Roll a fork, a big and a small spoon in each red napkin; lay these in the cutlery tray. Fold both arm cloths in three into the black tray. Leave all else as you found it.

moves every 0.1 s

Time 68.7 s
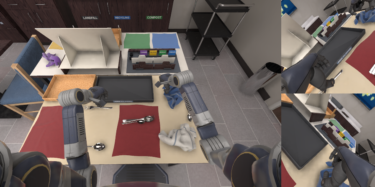C556 R537655367500600500473500596026t516519606i516575608m507544574r490540566l479539560e574627274 L450650340500600500475500403041t514481624i521425625m504425625r487425622l472423610e451634248 E500556

R500500499
B499500500
B491500500
B476501500
B461502500
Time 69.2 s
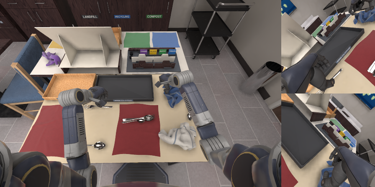C556 R537656366500600499473501596026t516519606i516575608m507544574r490540566l479539560e574627271 L449650338500600499475499403041t514481624i521425625m504425625r487425622l472423610e451634244 E500556

B452502500
B450501501
B455501501
B467501500
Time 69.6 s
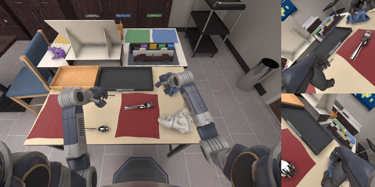C556 R537654368500600501473499596026t516519606i516575608m507544574r490540566l479539560e574627276 L450649340500600501475501403041t514481624i521425625m504425625r487425622l472423610e451634250 E500556

B484501500
hold
hold
hold
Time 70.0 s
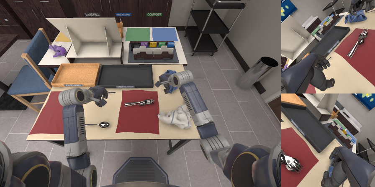C556 R537655368500600500473500596026t516519606i516575608m507544574r490540566l479539560e574627275 L450650340500600500475500403041t514481624i521425625m504425625r487425622l472423610e451634249 E500556

hold
hold
hold
hold
